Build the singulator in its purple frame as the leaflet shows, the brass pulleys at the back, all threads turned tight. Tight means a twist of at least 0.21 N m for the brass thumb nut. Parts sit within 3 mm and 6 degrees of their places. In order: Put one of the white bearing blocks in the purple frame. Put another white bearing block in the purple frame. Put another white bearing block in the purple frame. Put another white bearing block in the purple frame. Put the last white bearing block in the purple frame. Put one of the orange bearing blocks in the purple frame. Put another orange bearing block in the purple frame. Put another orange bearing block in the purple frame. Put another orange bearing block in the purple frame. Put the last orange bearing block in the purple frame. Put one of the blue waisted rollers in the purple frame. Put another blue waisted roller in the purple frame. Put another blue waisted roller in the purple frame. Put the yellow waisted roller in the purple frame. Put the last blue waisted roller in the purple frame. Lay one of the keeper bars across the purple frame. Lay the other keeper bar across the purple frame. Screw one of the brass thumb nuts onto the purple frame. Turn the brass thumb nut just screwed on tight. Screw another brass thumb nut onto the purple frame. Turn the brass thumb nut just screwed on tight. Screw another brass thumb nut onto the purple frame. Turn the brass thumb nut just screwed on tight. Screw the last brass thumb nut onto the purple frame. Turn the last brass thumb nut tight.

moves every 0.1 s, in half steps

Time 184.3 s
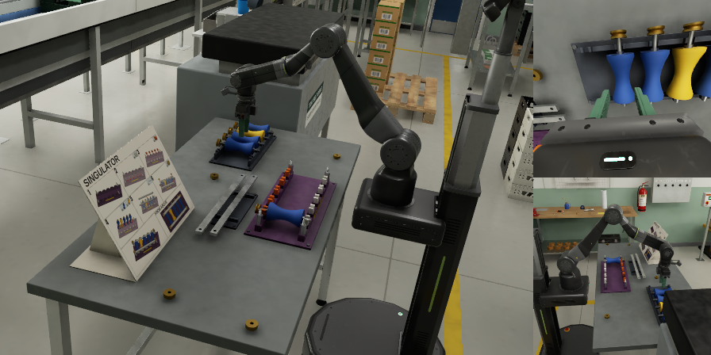C526 R498705758500600500527500596045e562597712

R501512502
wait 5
R501498498
hold
R501498498
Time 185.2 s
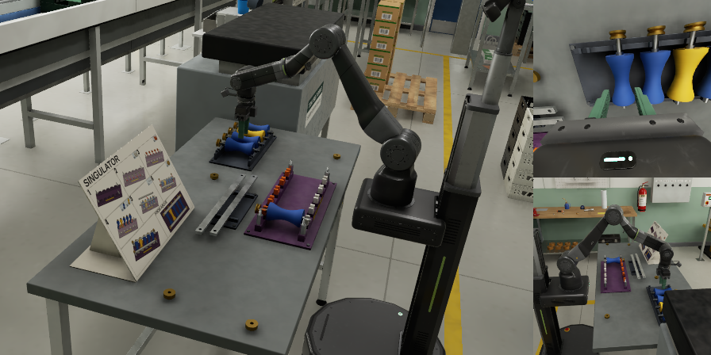C526 R498706758500600500527500596045e561598712

R501498498
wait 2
R494518502
R488540503
R490562503
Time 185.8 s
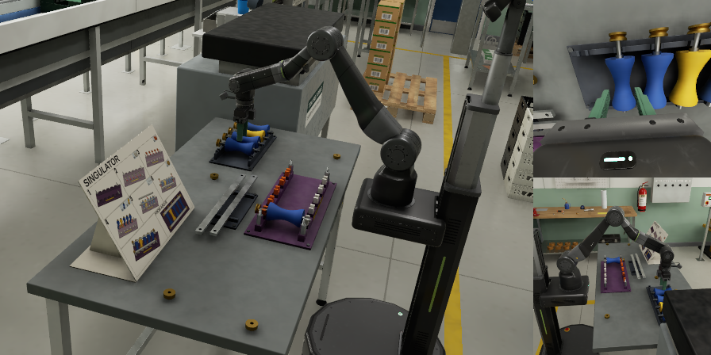C526 R496710758500600500527500596045e559600713

R498572499
R501558498
R502534499
R502514499
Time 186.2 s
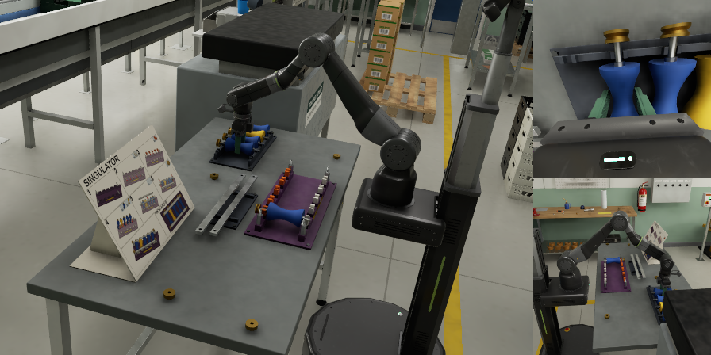C526 R496723759500600500527500596045e554607715

hold
hold
R502498499501500502460
R502498499501500502460
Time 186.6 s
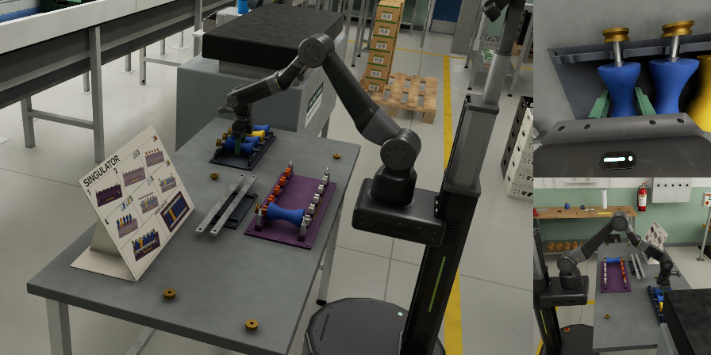C526 R496724759500600500527500596042e554607715

R502498499500502500460
R499498498500500500465
R499498498500500500500
hold
R501498498
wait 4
R501480498
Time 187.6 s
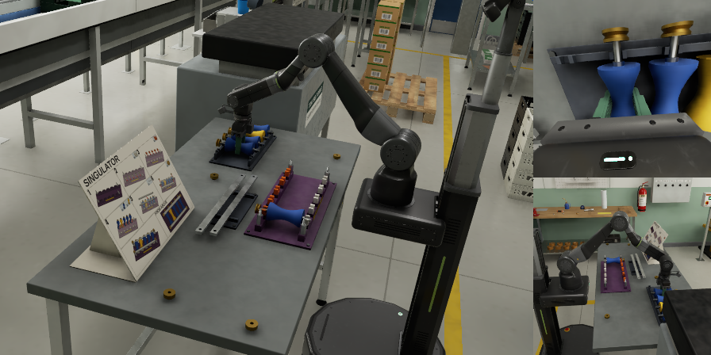C526 R496724759500600500528500596035e554607715

R501458498
R501426498
R505408494
R515408475
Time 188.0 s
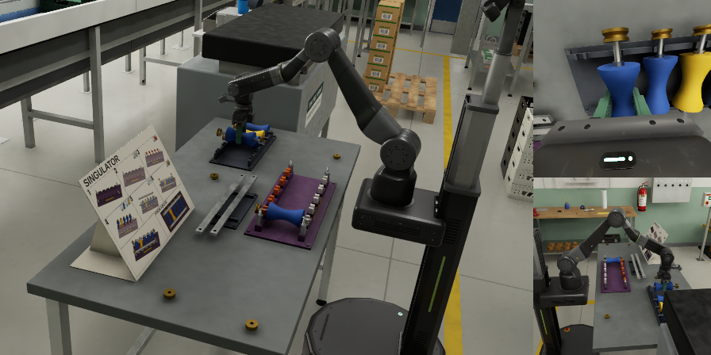C526 R496710758500600500528500596035e559600713

R530426452
R542454429
R548478417
R553492411
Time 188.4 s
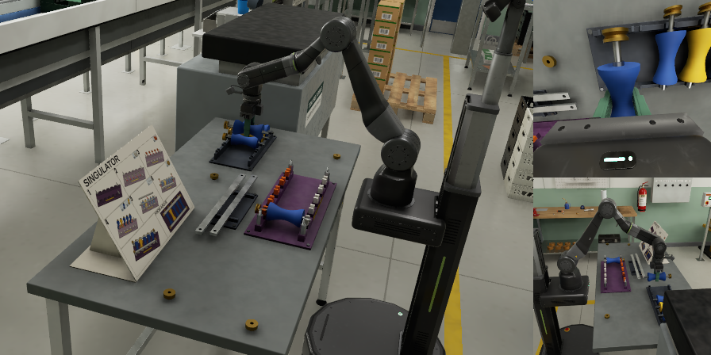C526 R504699744500600500528500596035e569588703

R553496411
R553496411
R553498411
R553498411
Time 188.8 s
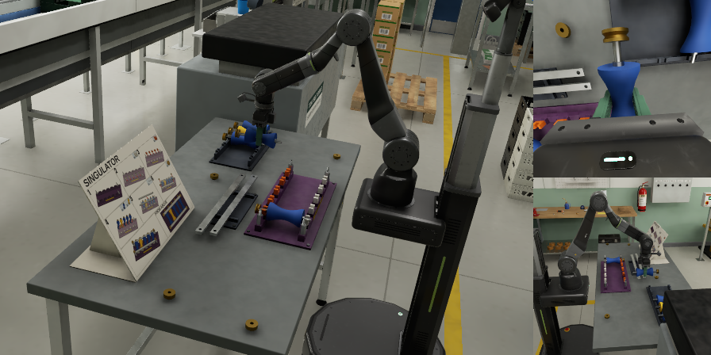C526 R514699727500600500528500596035e579580693

R553498411
R554496413
R554496413
R553498411
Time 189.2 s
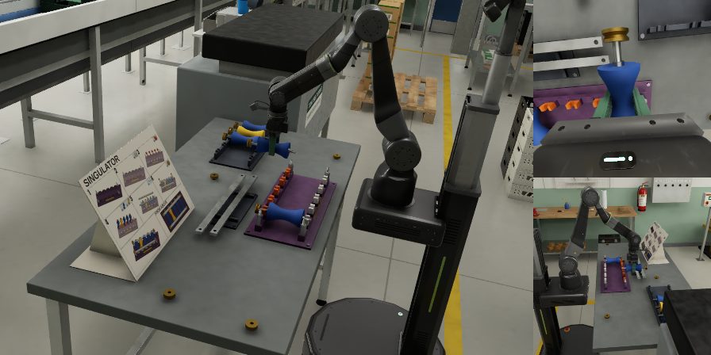C526 R527699705500600501528500596035e590575684

R553498411
R553498411
R554498413
R552496414
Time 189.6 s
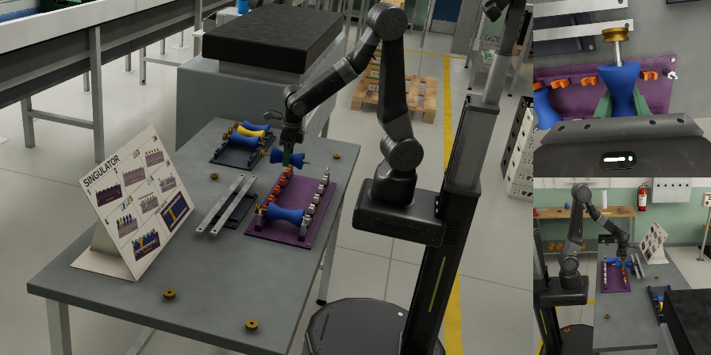C526 R539699685500600501528499596035e600571677

R551498412
R552500414
R549504419
R536510439
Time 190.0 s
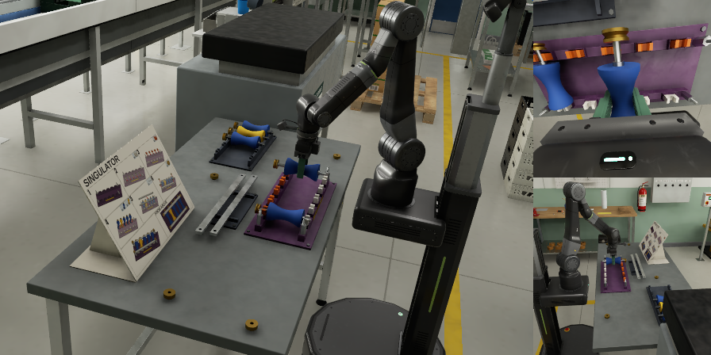C526 R549700668500600501528499596035e608569672

R520514463
R509510483
hold
hold
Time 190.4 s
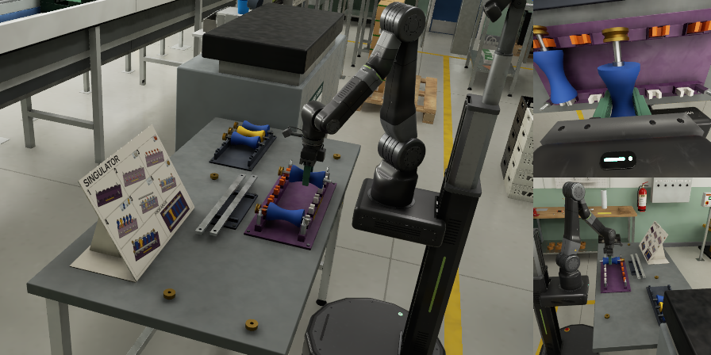C526 R553702661500600500528500596035e608569670

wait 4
R501498502
R499498504
hold
hold
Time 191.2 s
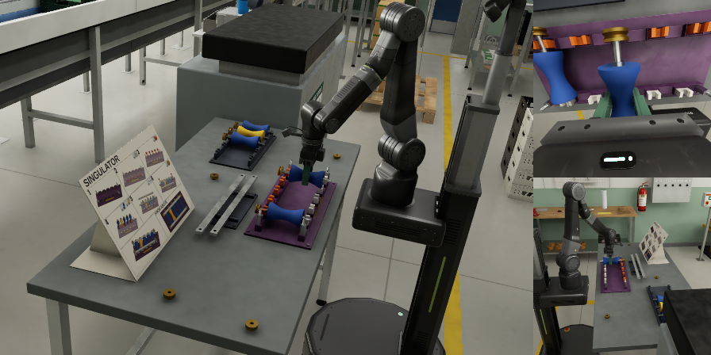C526 R553702661500600500528500596035e608570670

R502498499
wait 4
R487510506
R474526512
R470548511
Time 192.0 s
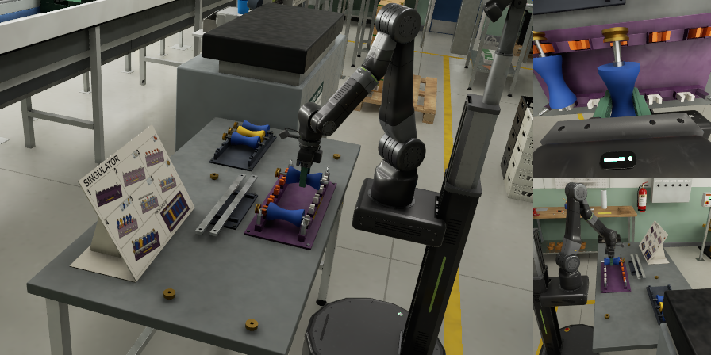C526 R551704662500600500528500596035e603571668

R476562509
R487554506
R497536503
R502524501
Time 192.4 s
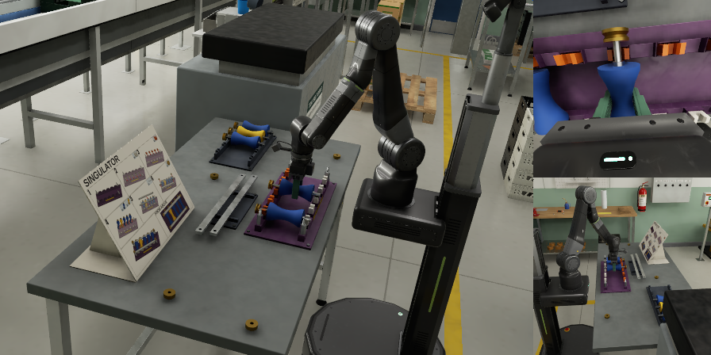C526 R546717663500600500528500596035e589576664

R502520501
R502510501
hold
hold
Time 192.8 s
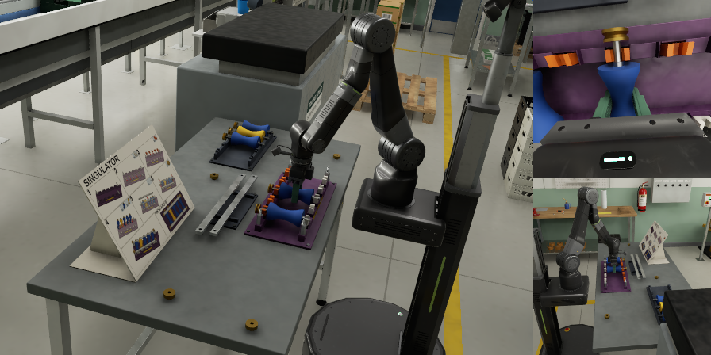C526 R546720663500600500528500596035e586578662

hold
hold
R501500502500500500511
hold
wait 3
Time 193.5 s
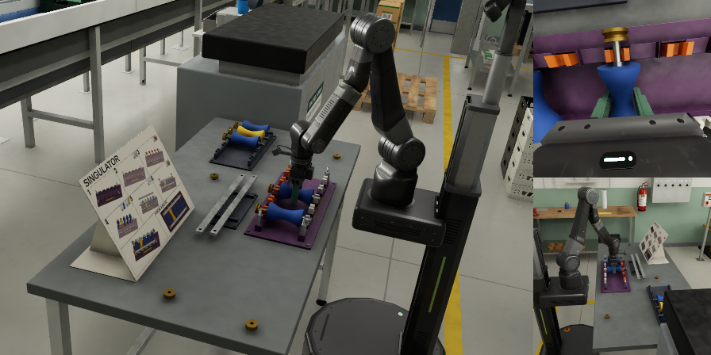C526 R546720663500600500528500596046e586578662

hold
R502488499
R502468499
R501442502
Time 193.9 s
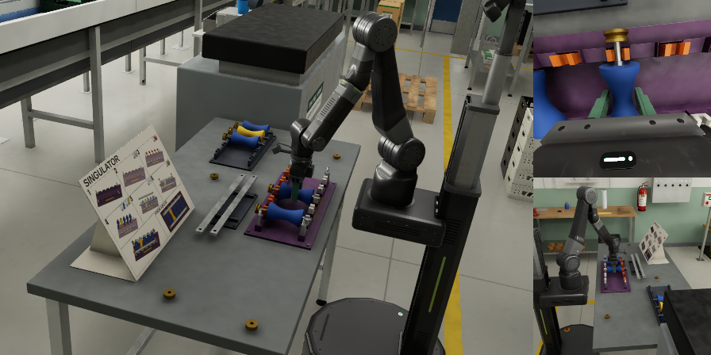C526 R546717663500600500528500596046e589576664

R500416506
R491412528
R480432560
R469460584
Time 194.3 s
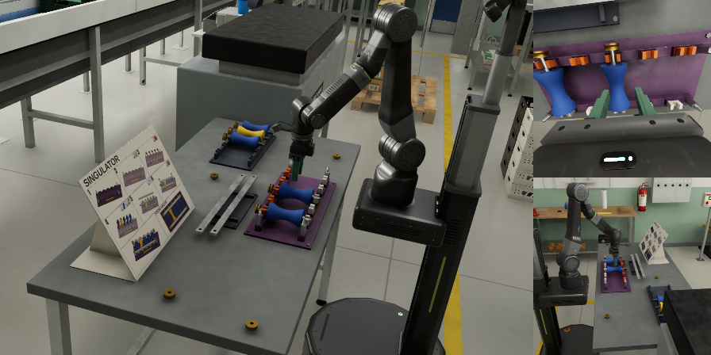C526 R544700670500600500528500596046e603570672

R462482597
R461496601
R462500603
R462500603
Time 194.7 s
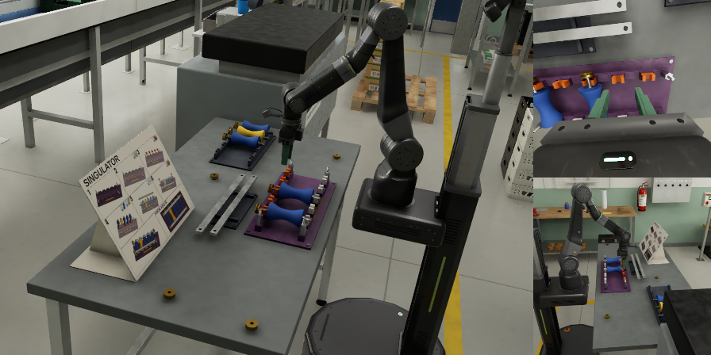C526 R535698691500600499528501596046e598572679

R462500603
R461500601
R461502601
R462502603
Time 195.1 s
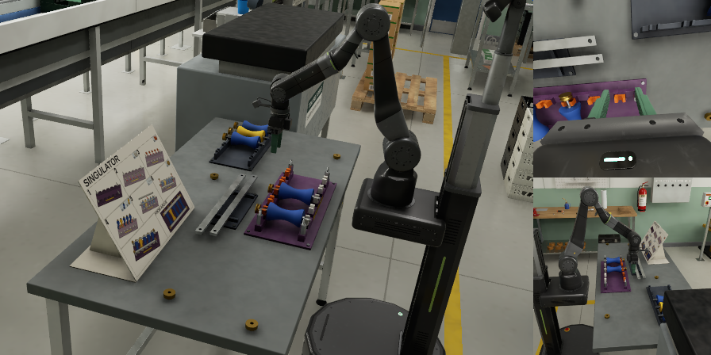C526 R527698714500600499528501596046e589575688

R462500603
R461500601
R463500601
R463500601
